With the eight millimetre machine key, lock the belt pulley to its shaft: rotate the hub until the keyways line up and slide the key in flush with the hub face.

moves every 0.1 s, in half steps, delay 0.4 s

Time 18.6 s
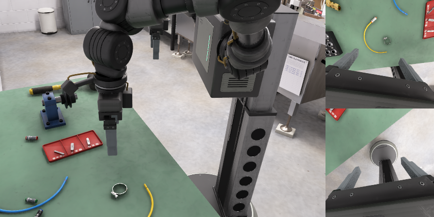C532 R498598504500600500490500599110e478520562 L477605383500600500490500599110e538518378

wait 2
R500500500500502500500
R498500499500508500500
R495502497498512499500
R493504496498518501500
R491504494496522501500
R491504494496528501500
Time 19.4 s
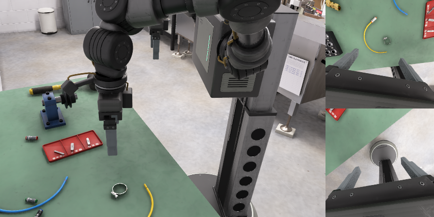C532 R498598504500600500491500600110e478520562 L477605383500600500490500599110e538518378

R490504491496532499500
R488504491496536499500
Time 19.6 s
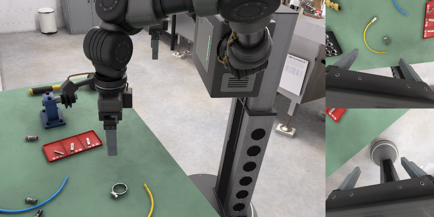C532 R497598503500600499496501600110e477521562 L477605383500600500490500599110e538518378

R484506490494542498500e497504503
R482506489494546500500
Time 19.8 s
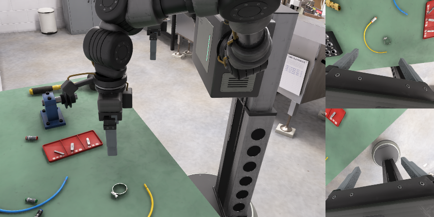C532 R496598503500600498504502600110e477521563 L477605383500600500490500599110e538518378

R482506489494552500500
R481508487492554498500
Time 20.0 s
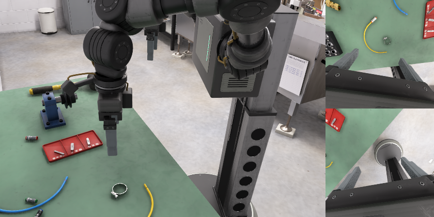C532 R495599502500600497516503599110e476522562 L477605383500600500490500599110e538518378

R479510486493560496500
R475510485490564497500e493512504
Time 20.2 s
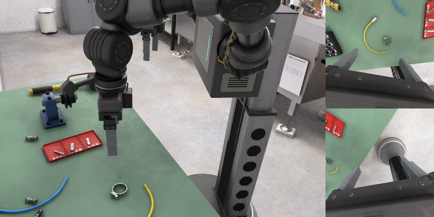C532 R493599501499600495531505595110e476523563 L477605383500600500490500599110e538518378

R473510485490566497500e495508505
R473510485489570495500e492512506
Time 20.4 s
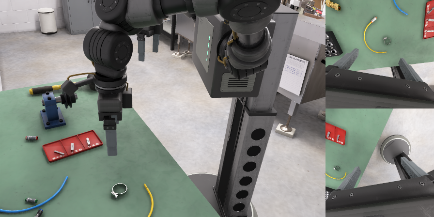C532 R492600499498600493547507588110e475524563 L477605383500600500490500599110e538518378

R471510486489574493500e488516505
R468512487489578493500e488516505
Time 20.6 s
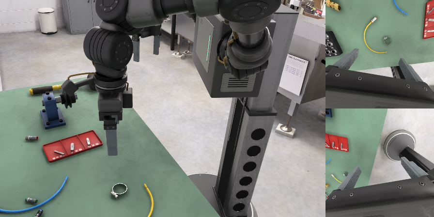C532 R489601498498600491565508576110e474526563 L477605383500600500490500599110e538518378

R466512487487580493500e489516503
R467514485487582493500e488518505
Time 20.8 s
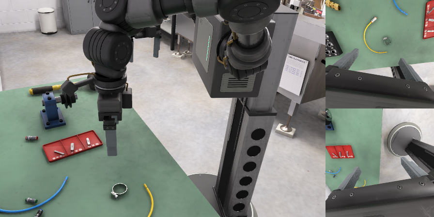C532 R487602496497599488581510558110e473527564 L477605383500600500490500599110e538518378

R464514486486586490500e488520505
R462516488487588488500e488520505
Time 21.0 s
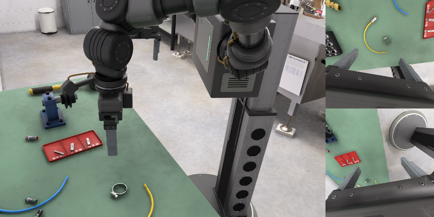C532 R484603495496599486593509535110e472528564 L477605383500600500490500599110e538518378

R459516489485590488500e488520507
R459516489483590487500e490518506
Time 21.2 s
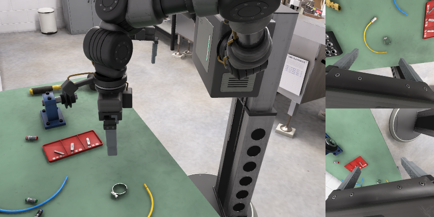C532 R480605493494598483599507507110e471530565 L477605383500600500490500599110e538518378

R459518489483592487500e490518506
R459518491483592487500e488520505
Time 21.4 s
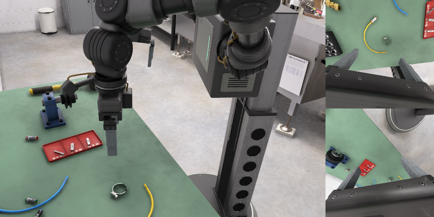C532 R477606492492598481597503477110e470532565 L477605383500600500490500599110e538518378

R458518493481592485500e488522505
R458518495479592484500e490522508
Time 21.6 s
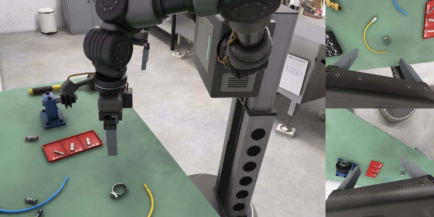C532 R472608491490597478586497448110e468534566 L477605383500600500490500599110e538518378

R455520497479594484500e490522508
R457518499479592484500e490522506
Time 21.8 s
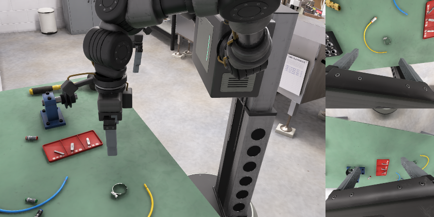C532 R468610490487596476565490424110e467536566 L477605383500600500490500599110e538518378

R457520499477590484500e490522506
R458520501477588484500e490522506
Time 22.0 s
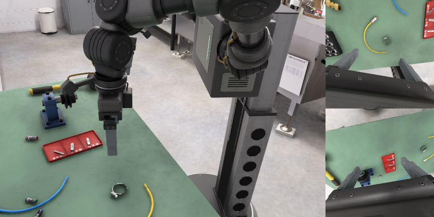C532 R464611489485595474537482409110e466538567 L477605383500600500490500599110e538518378

R458520501475588483500e492518506
R458520503475588483500e492520506
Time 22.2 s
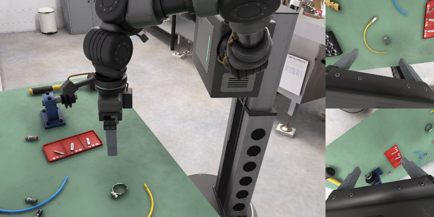C532 R460613489481594473505474404110e465540567 L477605383500600500490500599110e538518378

R459520506475586483500e492522506
R459520506475582485500e492520506
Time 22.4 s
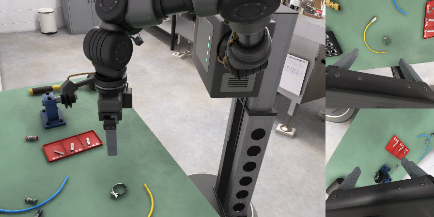C532 R455615489478593472474467409110e464543568 L477605383500600500490500599110e538518378

R461520506475578485500e492520506
R463520509475576485500e493520504
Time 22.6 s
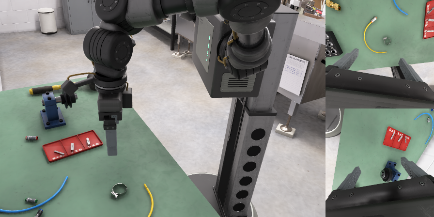C532 R451617489475593471447462424110e464545569 L477605383500600500490500599110e538518378

R464520509474574487500e493522504
R466520510474572487500e495518505
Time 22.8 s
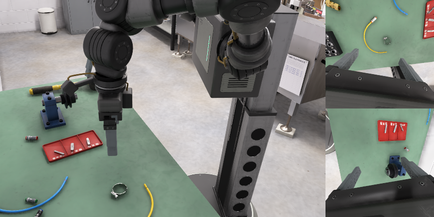C532 R447620490472592471425461447110e463547569 L477605383500600500490500599110e538518378

R468518510474568487500e495518505
R470516511476564489500e495516503
